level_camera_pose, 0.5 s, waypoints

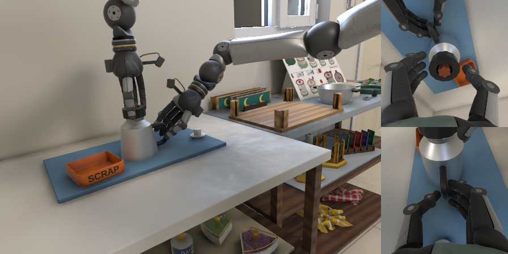R -90 239 742, -63 64 -43, -56 0 83, 14, tips 0 -17 145, 23 15 147, 0 15 146, -23 15 147. L -164 151 692, 0 100 0, 10 0 -99, 76, tips 0 47 145, 23 -44 147, 0 -46 147, -23 -44 146. Base. Camera 293, -2 29 96, 100 8 0
R477560435437564457444500583014t500500500i500500500m500500500r500500500 L459538423500600500510500401076t500500500i500500500m500500500r500500500 B500500500

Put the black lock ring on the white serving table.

L459538423500600500419500441073t500499500m500501500r500499500
